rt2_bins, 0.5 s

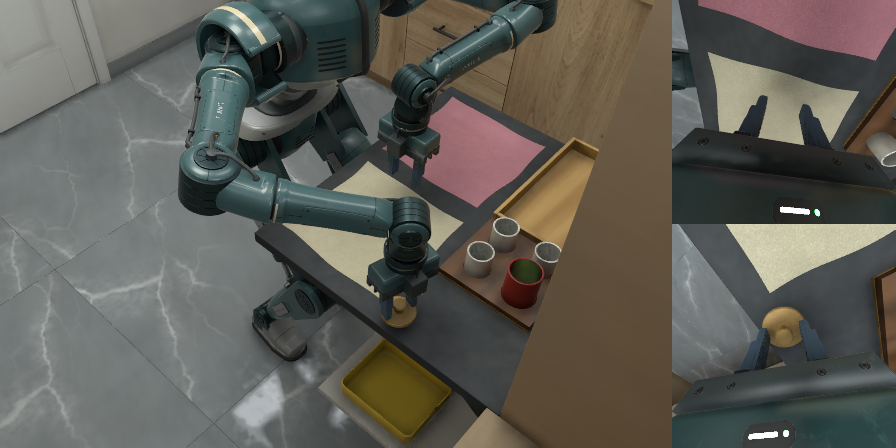R 493 -283 30, 0 -1 -100, 27 96 -1, 42. L 318 -58 66, 0 -1 -100, 100 0 0, 46. Base. Camera 889 -865 1001, -46 49 -74, 73 68 0

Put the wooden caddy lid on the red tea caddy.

0 128 128 128 128 128 128 227 128 128 128 128 128 128 149 128 128 128
